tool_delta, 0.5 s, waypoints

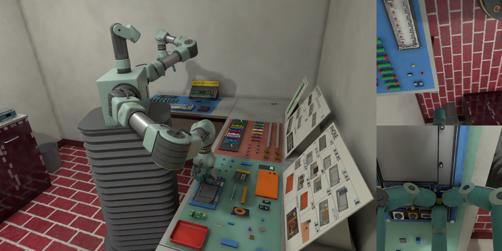R 36 630 803, 1 100 2, -65 0 76, 10, tips 0 -13 132, 11 6 133, -11 7 133. L -191 327 1656, 0 100 0, 4 0 -100, 142, tips 0 82 147, 71 -41 147, -71 -41 147. Base. Camera 1450, -3 42 91, 100 6 0

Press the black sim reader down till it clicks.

R500500498500500500505t500497500i502501500m498501500 L500500500 B500500500
